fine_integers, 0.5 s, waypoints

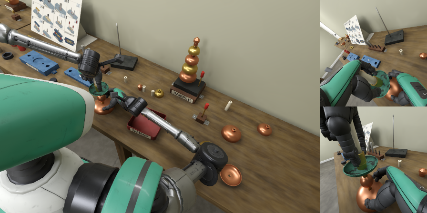R 458 109 37, -19 73 -66, 93 34 11, 58, tips 15 10 124, 23 83 125, 6 83 125, -10 40 66, -21 39 60. L 454 119 153, -1 0 -100, -74 -68 0, 36, tips 15 -22 125, 24 -72 126, 6 -72 126, -10 -42 60, -22 -40 54. Base. Camera -11 -249 717, 61 12 -79, 27 -96 6
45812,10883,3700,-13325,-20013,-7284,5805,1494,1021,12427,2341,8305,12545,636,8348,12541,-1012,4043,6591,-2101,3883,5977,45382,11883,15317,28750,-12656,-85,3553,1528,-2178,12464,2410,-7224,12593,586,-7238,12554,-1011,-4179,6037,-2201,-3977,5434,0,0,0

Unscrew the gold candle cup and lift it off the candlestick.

45862,10899,2850,-13368,-20071,-7152,4309,693,1721,12327,2339,8324,12545,537,7765,12447,-1021,4045,6552,-2069,3881,5995,45429,11867,15177,18021,-25614,-111,3545,1544,-2135,12466,2331,-7162,12595,583,-7282,12550,-1008,-4038,6570,-2085,-3948,5945,1,-11,-3
